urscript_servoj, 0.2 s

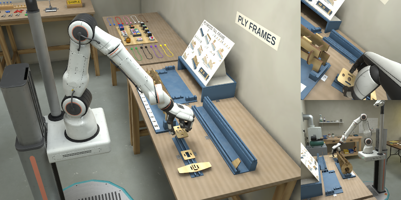R joints 18 6 136 79 13 -101, 543 -93 83, 2 -1 -100, 100 1 2, 33, tips 22 27 176, 22 101 178, 9 62 95, -13 57 85, -30 57 77. Torso joints 549. Base. Camera 101 -1164 1051, 21 80 -56, 97 -26 0
servoj([0.3215, 0.1007, 2.3679, 1.3781, 0.2311, -1.7627])
rq_move(193)
set_thumb([0.022, 0.027, 0.176])
set_index([0.022, 0.101, 0.178])
set_middle([0.009, 0.062, 0.095])
set_ring([-0.013, 0.057, 0.085])
set_little([-0.030, 0.057, 0.077])
set_torso([0.549])
set_base([0.000, 0.000, 0.0000])

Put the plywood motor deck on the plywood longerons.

servoj([0.3038, 0.0289, 2.3552, 0.9685, 0.2541, -1.3420])
rq_move(221)
set_thumb([0.023, 0.038, 0.175])
set_index([0.023, 0.091, 0.176])
set_middle([0.009, 0.062, 0.091])
set_ring([-0.015, 0.058, 0.081])
set_little([-0.030, 0.058, 0.075])
set_base([0.000, 0.000, -0.0001])
